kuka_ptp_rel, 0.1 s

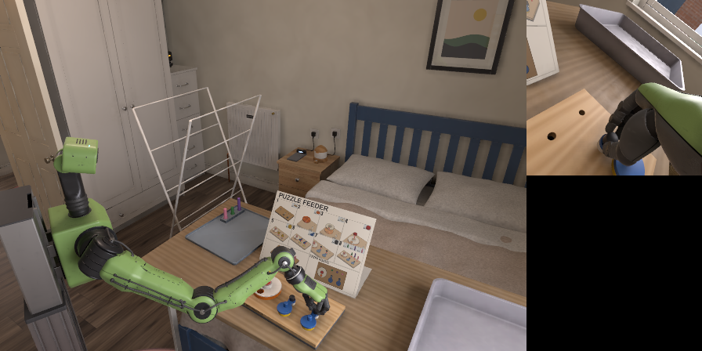R joints 49 32 68 -88 36, 640 -495 61, 4 0 -100, 58 -81 3, 12, tips 16 34 124, 23 62 125, 5 61 125, -10 43 56. Torso joints 576. Base. Camera 33 -1176 995, 47 77 -44, 85 -53 -2

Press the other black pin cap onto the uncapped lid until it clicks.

GRIP(16.0)
SET_thumb({thumb_x -0.2, thumb_y -1.6, thumb_z 0.1})
SET_index({index_x 0.0, index_y 1.5, index_z 0.2})
SET_middle({middle_x 0.0, middle_y 1.6, middle_z 0.2})
